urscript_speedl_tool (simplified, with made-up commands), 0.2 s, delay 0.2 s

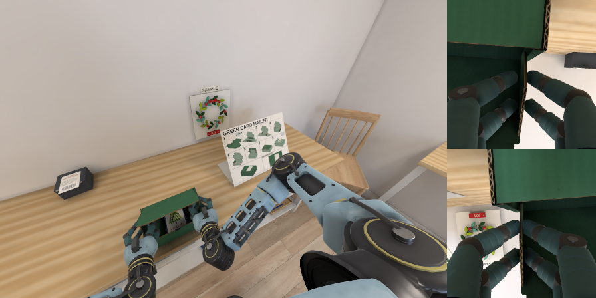R -99 548 318, -39 34 85, -92 -6 -40, 0, tips 18 -7 131, 19 6 131, -19 7 131, -19 -6 130. L -283 545 226, -44 34 83, -87 6 -48, 8, tips 19 12 131, 19 -12 131, -19 -13 131, -19 10 131. Base. Camera 1461, 0 64 77, 100 0 0

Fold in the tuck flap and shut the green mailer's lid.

right: speedl(in_tool([0.000, 0.000, 0.000, 0.00, 0.00, 0.00]), a=5)
right: rq_move(255)
right: set_thumb([0.000, 0.000, 0.000])
right: set_index([0.000, 0.000, 0.000])
right: set_middle([0.000, 0.000, 0.000])
right: set_ring([0.000, 0.000, 0.000])
left: speedl(in_tool([0.003, -0.004, -0.019, 0.00, 0.00, 0.00]), a=5)
left: rq_move(213)
left: set_thumb([0.000, -0.005, 0.003])
left: set_index([0.000, -0.007, 0.000])
left: set_middle([0.000, -0.011, 0.001])
left: set_ring([0.000, 0.009, 0.000])
set_base([0.000, 0.000, 0.00])
